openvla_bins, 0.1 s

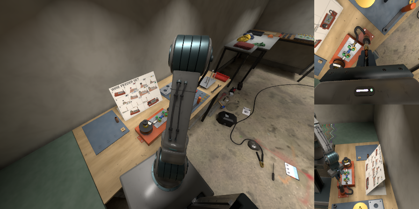R 172 -91 763, 0 68 73, 100 3 -3, 9. Base. Camera 764, 0 -68 -73

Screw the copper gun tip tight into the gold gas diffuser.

128 128 128 128 155 157 18 128 128 128
